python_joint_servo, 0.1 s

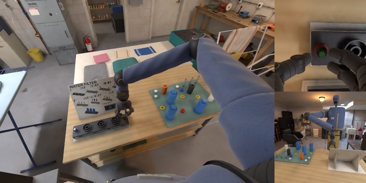R joints 85 20 -113 109 -65 -12 82, 615 7 85, 0 4 -100, -8 100 4, 30, tips 0 -28 177, 15 25 178, -15 25 178. Torso joints 907. Head -9 48. Camera 137 -17 880, 66 -11 -74, -16 -99 0
arm.servo_j([1.486, 0.354, -1.980, 1.898, -1.139, -0.214, 1.428])
arm.gripper.move(0.030)
arm.move_thumb(0.000, -0.028, 0.177)
arm.move_index(0.015, 0.025, 0.178)
arm.move_middle(-0.015, 0.025, 0.178)
torso.move(0.907)
head.move(-0.161, 0.835)

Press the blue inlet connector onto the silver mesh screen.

arm.servo_j([1.531, 0.370, -1.972, 1.932, -1.155, -0.180, 1.448])
arm.gripper.move(0.043)
arm.move_thumb(0.000, -0.034, 0.177)
arm.move_index(0.015, 0.033, 0.178)
arm.move_middle(-0.015, 0.032, 0.178)
torso.move(0.905)
head.move(-0.160, 0.833)
